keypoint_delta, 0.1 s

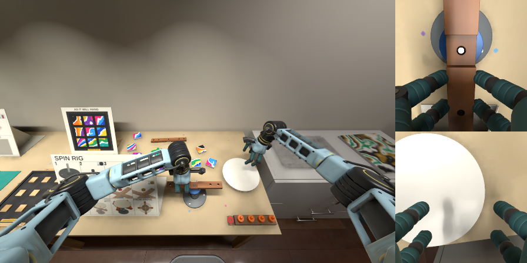R 279 592 430, -24 97 4, 13 0 99, 68, tips 19 -42 131, 19 43 131, -19 42 131, -19 -43 131. L -62 573 267, 0 100 0, 0 0 -100, 23, tips 19 20 130, 19 -20 130, -19 -20 130, -19 20 131. Base. Head 0 43. Camera 697, 0 68 73, 100 0 0

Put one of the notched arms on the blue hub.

R500500500501500505500500496t500500500i500500500m500500500r500500500 L500514500501500516501500486t500478490i500536479m500538476r500466482 B500500500
